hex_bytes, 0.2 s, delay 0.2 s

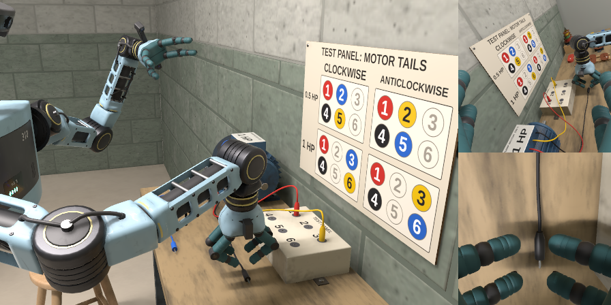R 24 454 718, 1 99 13, 97 -4 23, 20, tips 19 -18 109, 19 18 109, -19 18 109, -19 -18 109. L -153 97 1141, 65 7 -76, -71 42 -57, 112, tips 19 66 131, 19 -66 131, -19 -66 131, -19 66 131. Base. Camera 1308, 0 30 95, 100 0 0

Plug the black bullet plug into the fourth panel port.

8077F789E800800800D1A800800800800800800800800800800800800803803803800800800000800800800800800800800800800800800800800800800
